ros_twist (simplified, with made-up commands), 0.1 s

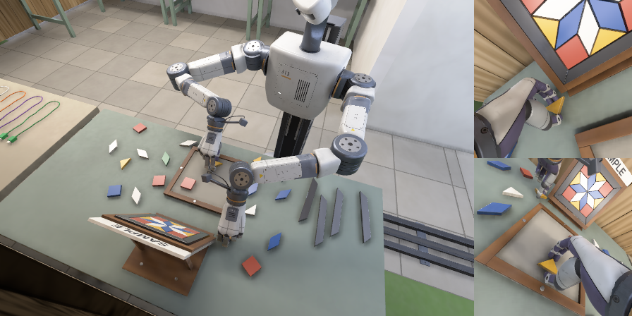R 513 -138 23, 2 1 -100, 97 22 2, 33, tips 15 25 124, 24 74 126, 7 72 125, -10 42 57, -22 41 52. L 725 62 15, 0 -1 -100, -95 -31 0, 27, tips 15 -25 125, 24 -67 126, 6 -68 126, -10 -41 66, -21 -39 60. Base. Camera 972 234 786, -54 -31 -78, -53 85 3

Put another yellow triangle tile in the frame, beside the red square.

right_twist: {linear: {x: 0.000, y: 0.000, z: 0.000}, angular: {x: 0.00, y: 0.00, z: 0.00}}
right_gripper: {position: 0.061}
right_thumb: {thumb_x: 0.000, thumb_y: -0.027, thumb_z: -0.005}
right_index: {index_x: 0.000, index_y: -0.023, index_z: 0.005}
right_middle: {middle_x: 0.000, middle_y: -0.014, middle_z: 0.002}
right_ring: {ring_x: -0.004, ring_y: 0.003, ring_z: 0.014}
right_little: {little_x: 0.000, little_y: 0.004, little_z: 0.012}
left_twist: {linear: {x: 0.000, y: 0.000, z: 0.000}, angular: {x: 0.00, y: 0.00, z: 0.00}}
left_gripper: {position: 0.012}
left_thumb: {thumb_x: 0.005, thumb_y: -0.046, thumb_z: -0.020}
left_index: {index_x: -0.008, index_y: 0.014, index_z: -0.007}
left_middle: {middle_x: 0.000, middle_y: 0.015, middle_z: -0.008}
left_ring: {ring_x: 0.008, ring_y: 0.001, ring_z: -0.021}
left_little: {little_x: -0.002, little_y: 0.001, little_z: -0.020}
cmd_vel: {linear: {x: 0.000, y: 0.000}, angular: {z: 0.00}}
